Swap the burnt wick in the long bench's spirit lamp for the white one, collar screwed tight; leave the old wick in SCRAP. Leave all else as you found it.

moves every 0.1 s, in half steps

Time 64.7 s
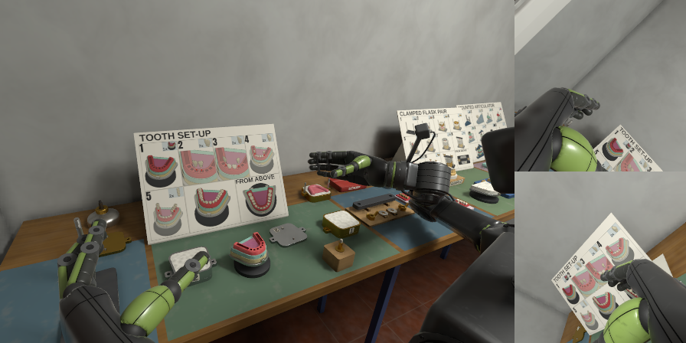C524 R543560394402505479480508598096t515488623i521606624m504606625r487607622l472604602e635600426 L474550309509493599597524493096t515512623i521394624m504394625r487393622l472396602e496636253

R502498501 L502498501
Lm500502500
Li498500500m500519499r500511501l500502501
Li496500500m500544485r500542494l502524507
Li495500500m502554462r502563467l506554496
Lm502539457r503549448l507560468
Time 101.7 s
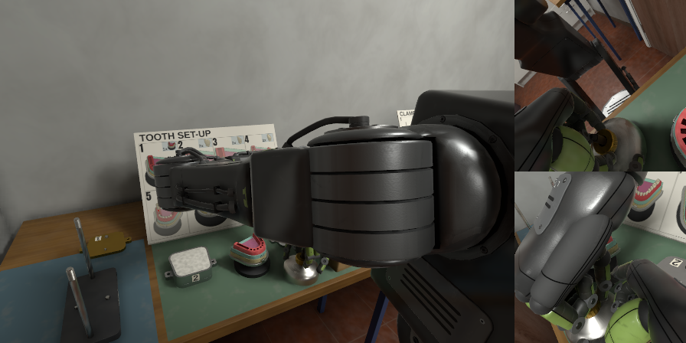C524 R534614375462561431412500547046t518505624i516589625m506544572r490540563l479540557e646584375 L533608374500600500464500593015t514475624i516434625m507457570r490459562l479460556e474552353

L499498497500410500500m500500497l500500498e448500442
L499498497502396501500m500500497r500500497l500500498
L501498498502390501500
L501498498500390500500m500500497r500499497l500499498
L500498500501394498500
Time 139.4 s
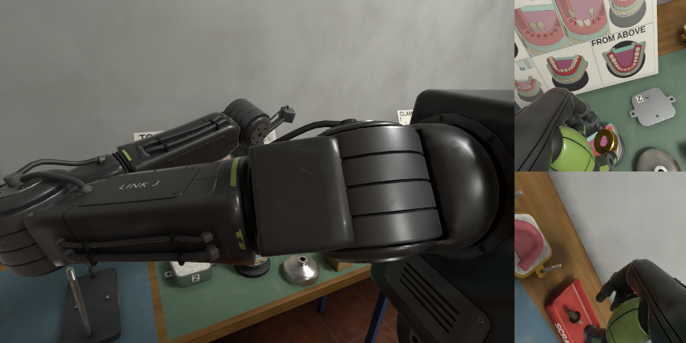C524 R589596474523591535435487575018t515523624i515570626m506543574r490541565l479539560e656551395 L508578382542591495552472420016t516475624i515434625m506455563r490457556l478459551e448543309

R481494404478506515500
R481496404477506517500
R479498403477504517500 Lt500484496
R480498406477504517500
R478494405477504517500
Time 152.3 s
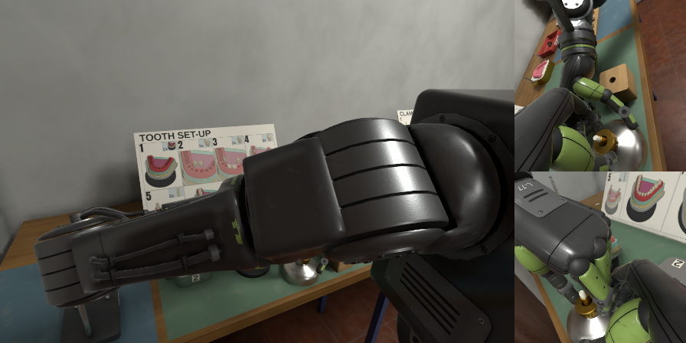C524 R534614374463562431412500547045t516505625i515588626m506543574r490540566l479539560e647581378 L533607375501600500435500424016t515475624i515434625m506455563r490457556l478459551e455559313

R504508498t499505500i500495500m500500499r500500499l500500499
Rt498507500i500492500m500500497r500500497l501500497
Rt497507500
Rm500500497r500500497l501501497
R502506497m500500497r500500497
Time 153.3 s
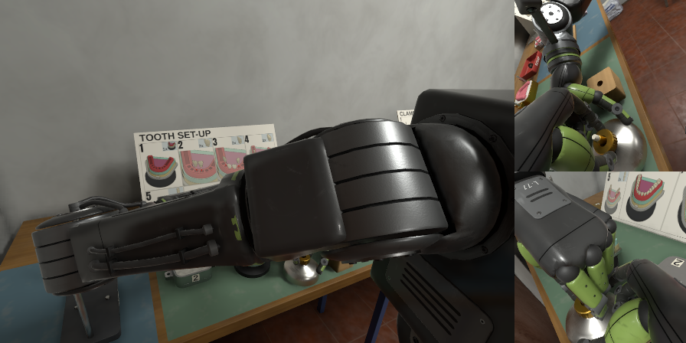C524 R534614375463562431412500547045t517505625i516587625m507544566r490541559l478540553e647581378 L533607374500600500415500447015t515475624i515434625m506455563r490457556l478459551e454556315

Ri500494500r500501499 L501500498500582500500
L501500498500588500500
L501500498500594500500t500484496
L501500498500604500500
L501500498500608500500
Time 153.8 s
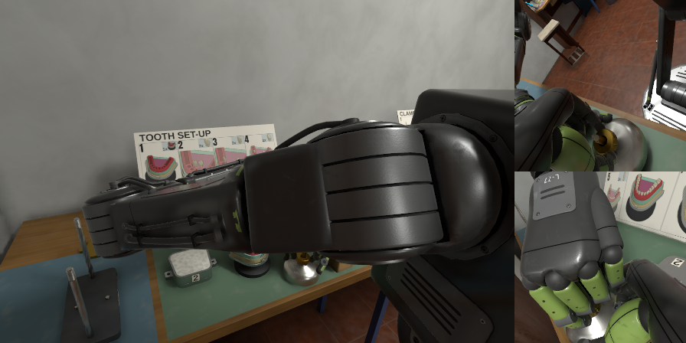C524 R534614375463562431412500548045t517505625i516587625m506544566r490542558l478541553e647581378 L534607374500600500405500532015t515475624i515434625m506455563r490457556l478459551e459556330

L501500498500608500500
Rm500500499r500501499 L501500498500608500500
Rt495506500 L501500498502608501500
L501500498502608501500e558480577
L501500498501608503500e553444581
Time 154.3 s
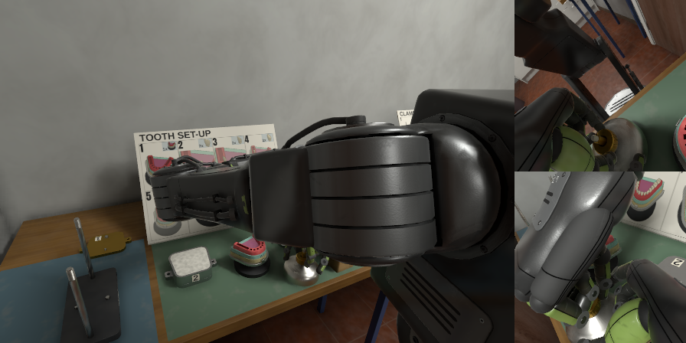C524 R534614375463561431412500548045t517505625i516587625m507544565r490543557l478541552e647581378 L534607374501600500478500598016t515475624i515434625m506455563r490457556l478459551e473555351

L500500500499580502500e539442561
L500500500499536502500
hold
hold
Li502515496
Lt501493498i501507498
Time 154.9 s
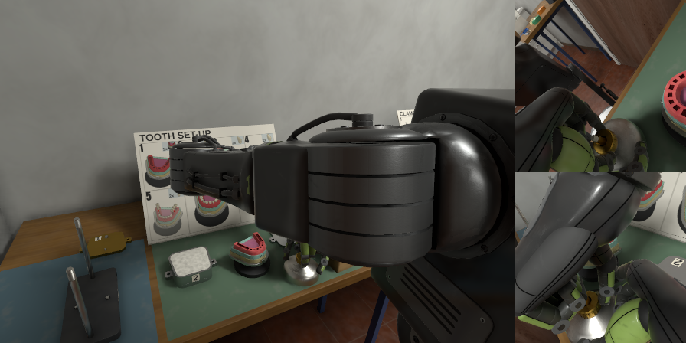C524 R534614375463562431412500548045t517505625i516587625m507544565r490543557l478541552e647581378 L533607374500600499504501600015t515475624i515434625m506455563r490457556l478459551e478548358

L501500498502496501500t500501500i500499500
L501500498502486501500t500503500i500498500
L501500498500472500500t500504500i500496500
L499500497500448500500t500506500i500494500m500501503r500501502l500501501
L499498497500426500500t500504500m500500506r501503504l500501503e459500463
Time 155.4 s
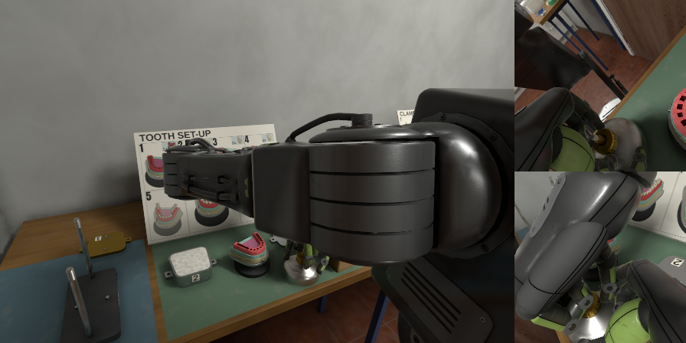C524 R534614375463561431412500548045t517506625i516587625m507544565r490543557l478541552e647581378 L534608374500600500481500598022t515479624i515429625m506455564r490458557l478459551e475549355

L499498497500412500500m500500506r500502506l501503504
L501498498500402500500m500500506l501501505
L501498498501396498500m500501505
L501496498503398499500m500501504r500500502l500499503e444494420
L501496498502398501500r500500502l500500502
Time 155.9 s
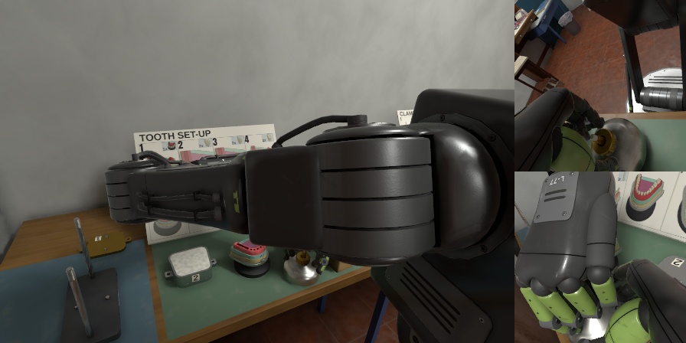C524 R534614375463562431412500548045t517505625i516587625m507544565r490543557l478541552e647581378 L533608374500600500410500544026t515482624i515426625m506456573r490460563l478461557e460549337

L501498498500398500500r500500502
L502498497501402498500r500500502l501500501
L502496497501410498500
L504498498500416500500
L504498498502422501500
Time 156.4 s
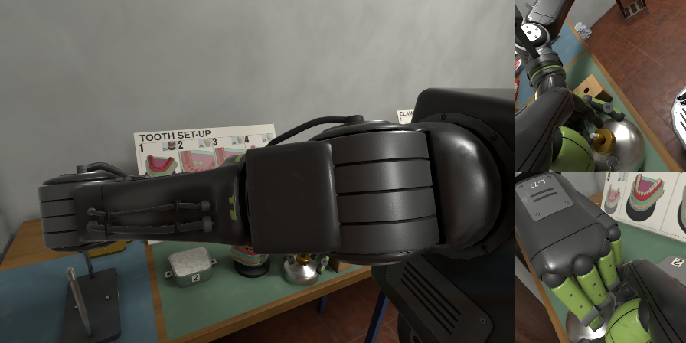C524 R534614375463562431412500548045t517505625i516587625m507544565r490543557l478541552e647581378 L533608374500600499406500465026t515482624i515426625m506457574r490460566l479461559e452547320

L504498498502424501500
L503498499500420500500
L503498499500416500500
L502496501502410501500
L502496501502402501500
